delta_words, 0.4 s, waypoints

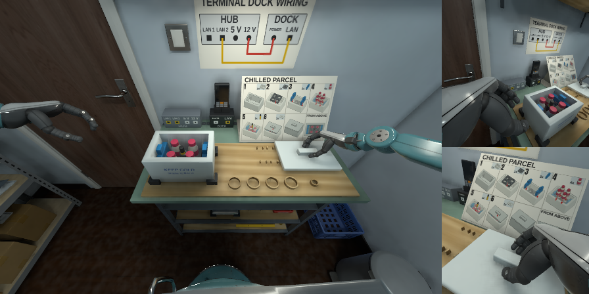R 372 464 415, -50 87 0, 0 0 100, 41, tips 15 19 124, 22 75 125, 4 75 125. L -380 270 312, 70 71 -9, -14 0 -99, 39, tips 15 -20 124, 21 -74 125, 4 -74 125. Base. Head -3 47. Camera 524, 0 73 68, 100 0 0

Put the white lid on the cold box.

R right 0 close 17t501510499i499490499m500491499 L right 0 open 1t500500500i500500500m500500500 B500500500 E500500
